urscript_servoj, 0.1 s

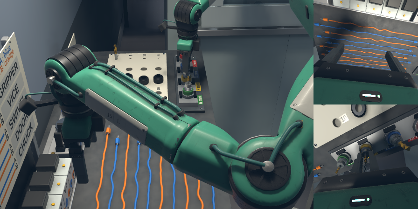R joints 18 62 -56 118 49 -75 66, 380 -331 957, 0 0 -100, -25 -97 0, 19. L joints 49 41 -49 92 61 -101 37, 619 296 1117, 0 0 -100, 0 -100 0, 110. Torso joints 901. Base. Camera 456 890 1676, 2 -81 -59, -100 -1 -2
servoj([0.3136, 1.0900, -0.9750, 2.0561, 0.8508, -1.3066, 1.1468]) # right
rq_move(211) # right
servoj([0.8601, 0.7224, -0.8610, 1.6086, 1.0570, -1.7559, 0.6485]) # left
rq_move(0) # left
set_torso([0.901])
set_base([0.000, 0.000, 0.0000])

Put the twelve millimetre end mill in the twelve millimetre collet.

servoj([0.3176, 1.0963, -0.9710, 2.0622, 0.8602, -1.3115, 1.1451]) # right
rq_move(192) # right
set_base([0.000, 0.000, -0.0002])
